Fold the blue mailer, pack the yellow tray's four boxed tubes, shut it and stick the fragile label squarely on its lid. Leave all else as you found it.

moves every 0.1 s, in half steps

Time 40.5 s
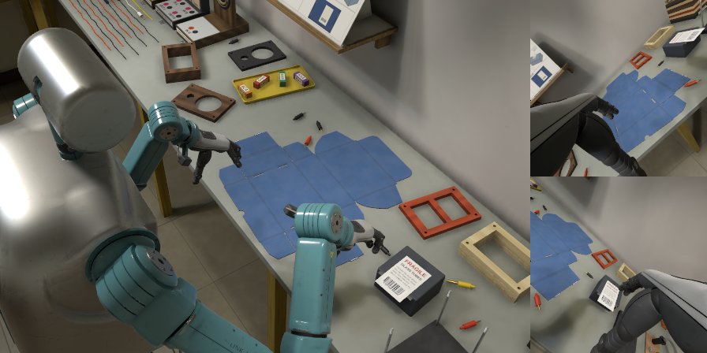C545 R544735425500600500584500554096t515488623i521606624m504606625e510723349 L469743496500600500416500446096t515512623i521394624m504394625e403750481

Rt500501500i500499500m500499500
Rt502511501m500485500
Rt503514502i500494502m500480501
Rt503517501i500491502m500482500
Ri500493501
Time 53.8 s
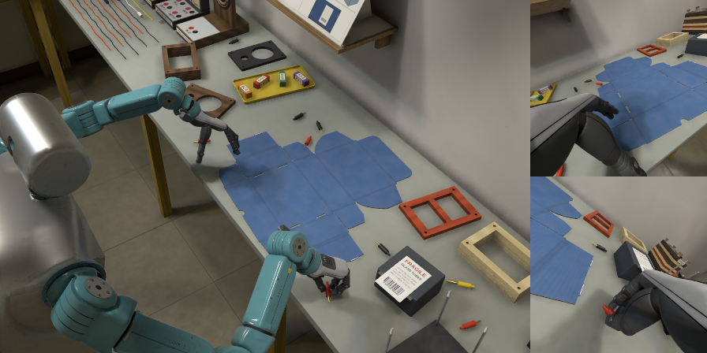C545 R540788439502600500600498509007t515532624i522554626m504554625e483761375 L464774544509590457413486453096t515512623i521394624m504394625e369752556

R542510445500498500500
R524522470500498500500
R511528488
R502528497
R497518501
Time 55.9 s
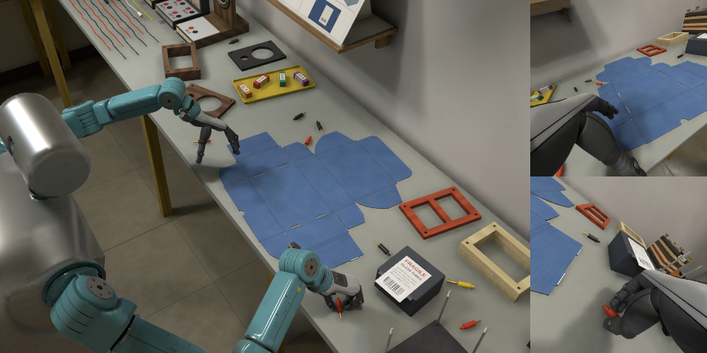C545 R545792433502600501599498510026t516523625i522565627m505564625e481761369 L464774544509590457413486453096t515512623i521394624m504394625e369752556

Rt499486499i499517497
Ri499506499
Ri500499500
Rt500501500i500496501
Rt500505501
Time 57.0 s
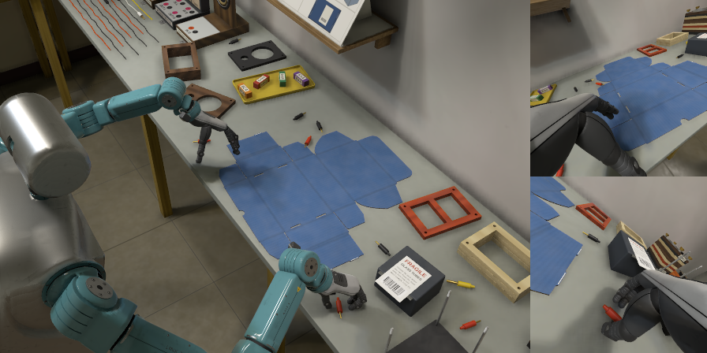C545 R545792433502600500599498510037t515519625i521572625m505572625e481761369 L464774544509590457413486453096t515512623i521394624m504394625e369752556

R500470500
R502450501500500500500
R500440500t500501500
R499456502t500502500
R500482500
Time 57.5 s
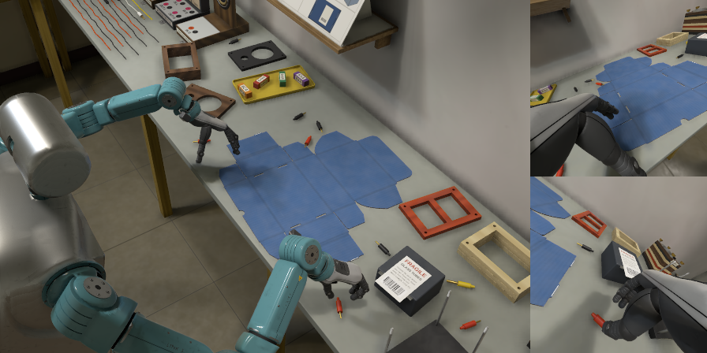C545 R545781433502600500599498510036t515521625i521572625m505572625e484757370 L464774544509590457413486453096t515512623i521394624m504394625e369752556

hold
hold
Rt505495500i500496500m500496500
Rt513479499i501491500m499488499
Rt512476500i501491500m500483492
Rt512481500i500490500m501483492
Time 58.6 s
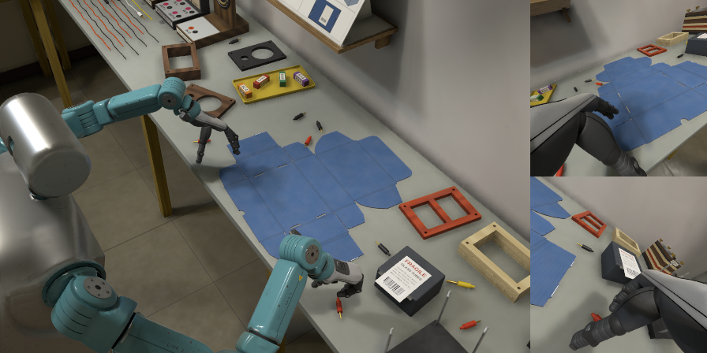C545 R545781433502600500599498510042t547487620i521550623m505536606e484757371 L464774544509590457413486453096t515512623i521394624m504394625e369752556

Rt515500495m501490486
Rt516501494m500493488
Rt515502493m500497490
R500500504t515502493m500500493 L502500501
R497504526504494497500t513502493m500501494 L509506505
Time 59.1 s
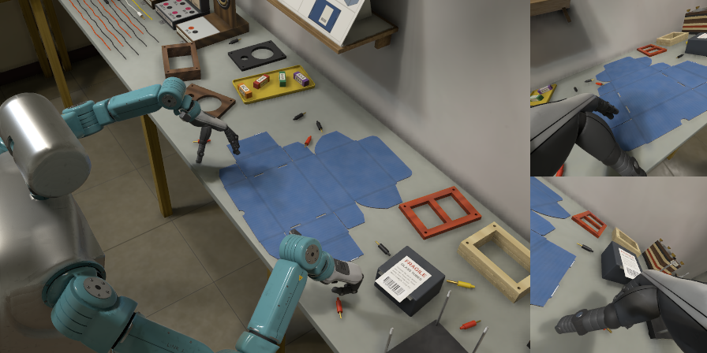C545 R545781433502600501599498510035t571488610i521550623m505527587e484757371 L464774544509590457413486453096t515512623i521394624m504394625e369752556

R495510550507488495500t512502493m500501494 L518512508
R494514568511484492500t513504491m500501494 L525516512
R495514575512484491500t513504490m500502494 L526516515
R493514578512484491500t513504490m500502495 L526518515
R491516578512482491500t511504490m500503495 L526518515
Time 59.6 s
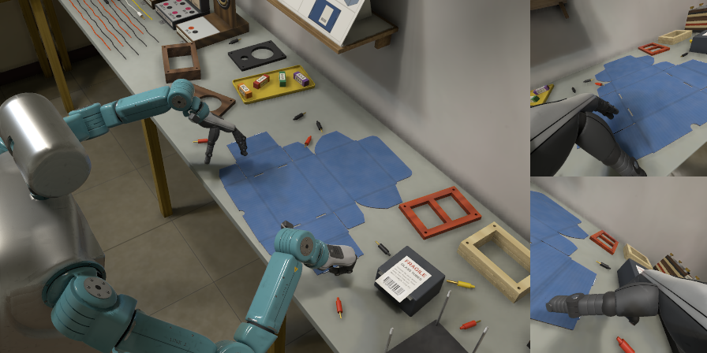C545 R544784451508599510597490522031t592493596i521550623m506529577e483761379 L470778547508590457413486454096t515512623i521394624m504394625e375752554

R491516578513482489500t511504489m500503495 L528518516
R493516578513482489500t512506487m500503496e496512532 L528518516
R493514578512482491500t510506487m500503496 L527518513
R494514577512482491500t509506487m500503496 L526518515
R494516577512482491500t508506488m500503496 L526518515
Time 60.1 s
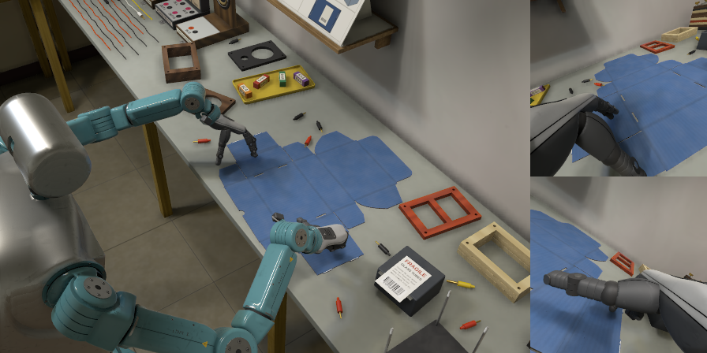C545 R542788472514596522591479536025t609502577i521550623m506534570e482764388 L477783550508590457413486454096t515512623i521394624m504394625e381753551

R495516575513484489500t506504491m500504496 L527518513
R494516568512486491500t506505489m500504496 L523520513
R495520554510488494500t506507487m500504497 L519520511
R496522532506492497500t506507485 L510522506
R498524512t505507485 L503524502
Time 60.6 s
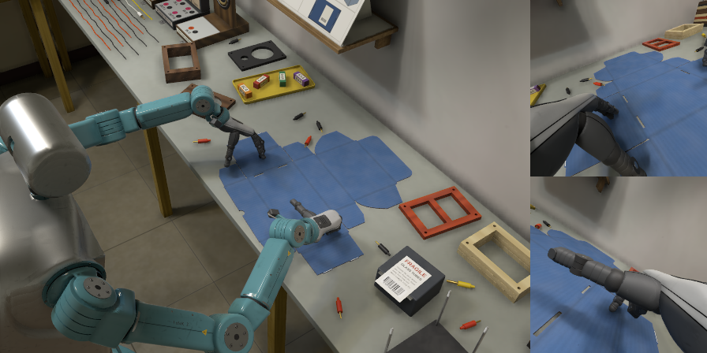C545 R541793488517593533584469544019t619511557i521550623m505540564e479767397 L483788553508590457413486454096t515512623i521394624m504394625e387753548

R500516500t504508485 L500516500
hold
R500514500i500500501
hold
Ri499501502 Lm499498500
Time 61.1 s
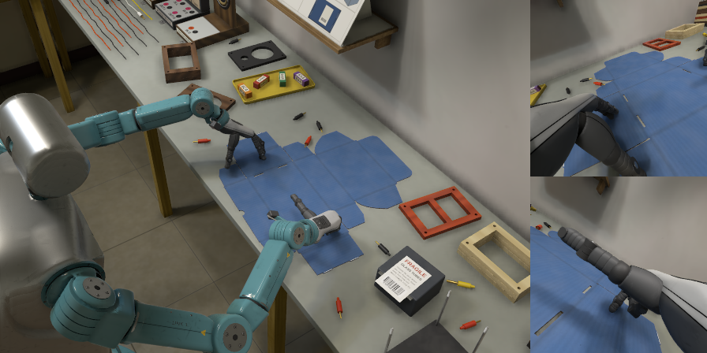C545 R541793488518592534584468544011t623519542i521549623m505540564e479767397 L483789553510590458412488453096t515512623i521394624m505395625e387753548

Ri499502501 L500512500
R497514496 L497512496
R489514483i501504500 L489512483
R482514467 L476512464m498498501
R475512454i502499498 L467512452
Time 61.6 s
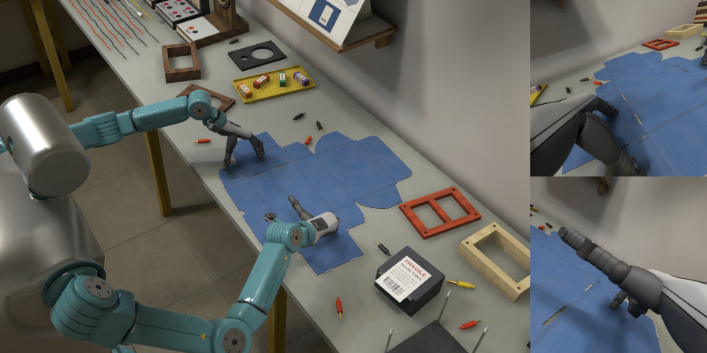C545 R539793486518592534584468544014t623519542i521556625m505540564e478769394 L481789551511590458413489453096t515512623i521394624m504388624e383755548

R471512450i500490496e494510442 L463510447m499505502
R465510451i498484493 L461510451m499508502
R461510455i498486495 L457510453m499510502
R455510461i498488496 L452510459m499511503e459506512
R451510464 L447510464m499511503
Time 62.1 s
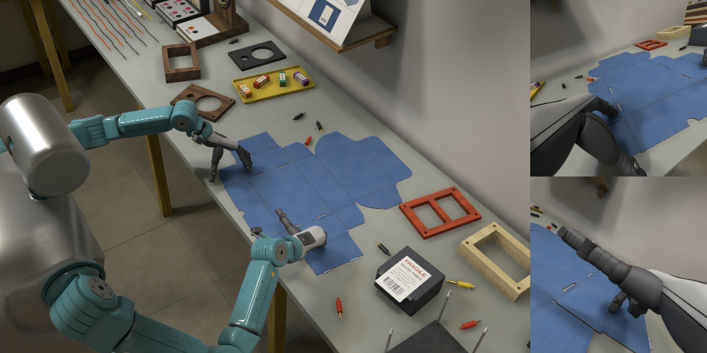C545 R531793476518592534584468544009t623519542i521546621m505540564e476772380 L472789540511590458412489453096t515512623i521394624m504389624e373759551

R448512466i498496499 L445510467m498510502
R447512468i499502501 L444512469
R447512475i499507503 L444508473
R452514480496498503500i502510503 L442508477497498505500m499508501
R454514488496496503500i503506501 L442508481497496505500m498509501
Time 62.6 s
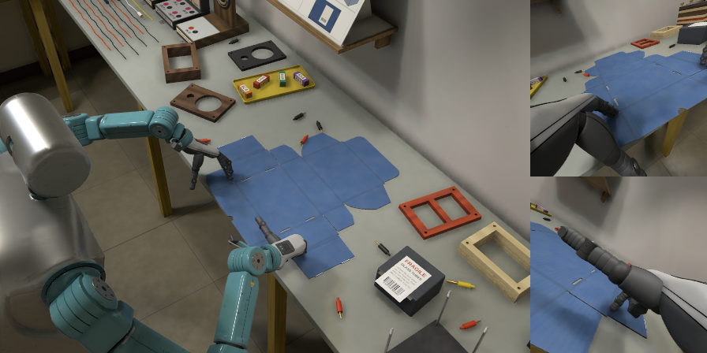C545 R517793468518592534584468544014t623519542i519556625m505540564e472774371 L458790532511590458413489453096t515512623i521394624m505392625e360760553

R457512495i504501499 L446508486497496505500m498509501
R471510498499498502500i502492497 L465508490m498509501
R487510499499498502500i499482493 L482508495
Lm498509501
Ri497487494
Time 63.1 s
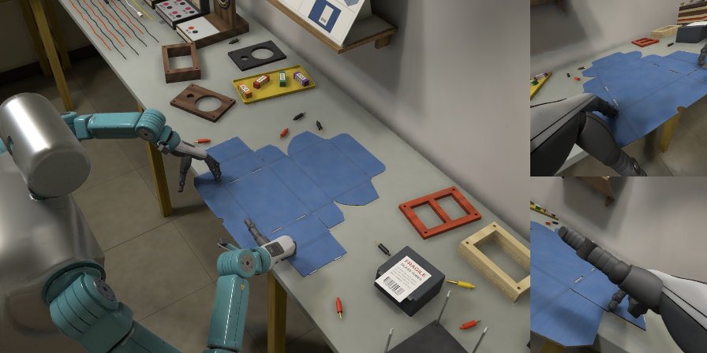C545 R512793468518592535583467546012t623519542i524552623m505540564e470776370 L451790530511590458413488451096t515512623i521394624m504393625e354760554

hold
hold
hold
hold
hold
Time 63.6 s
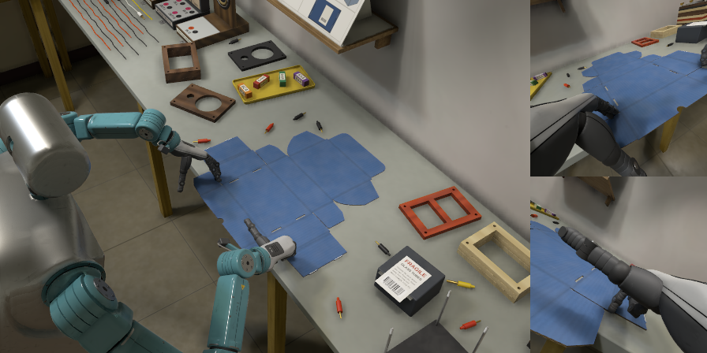C545 R511794468517592534583468546009t623519542i522546620m505540564e470776370 L451790530511590458413488452096t515512623i521394624m504394625e354760554

hold
hold
hold
Lm498509502
hold
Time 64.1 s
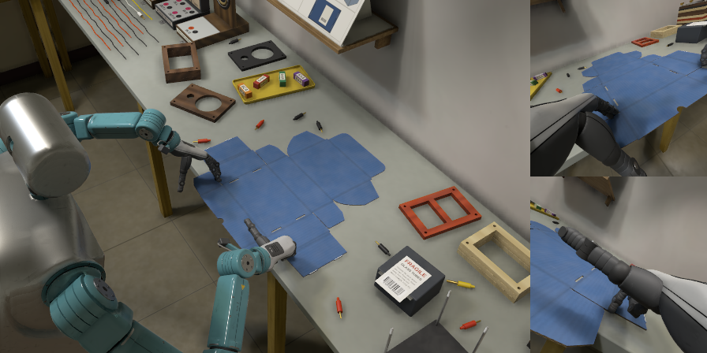C545 R511794468517592534583468546009t623519541i522546620m505540564e470776370 L451790530511590458413488452096t515512623i521394624m504394625e354760554

L497508498
hold
Lm497508501
hold
hold
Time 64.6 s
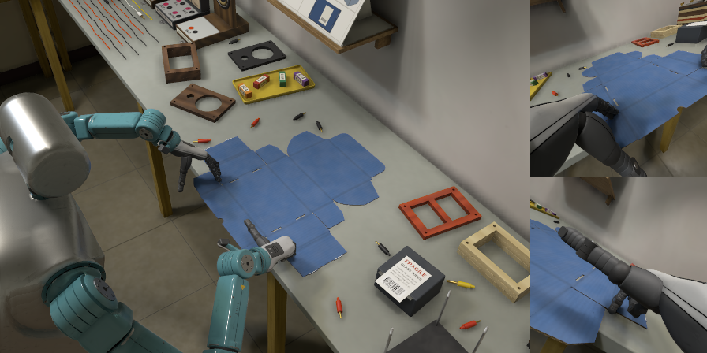C545 R511794468517593534583468546008t623519542i522544619m505540564e470776370 L451790530511590458413488452096t515512623i521394624m504394625e354760554

Lm498508501
hold
hold
R508484502 L501490510
R522468505499498502500 L510474524497498505500m498507501
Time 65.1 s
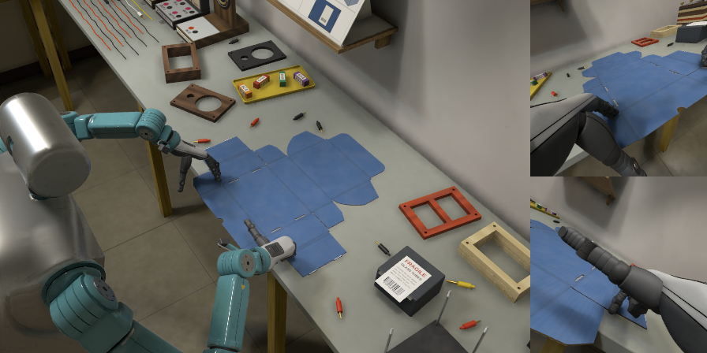C545 R511794468516593534583468546008t623519542i521544619m505540564e470775370 L451789530511590458413488452096t515512623i521394624m504395626e354759554

R549472515e531474519 L527474554498496503500m500502500
R572490524500496500500 L543488579499494502500m502495499
R584500530500494500500 L553498594500494500500m502493499
R586500531500494500500 L554500596500494500500
R584498530500494500500 L552500595500494500500
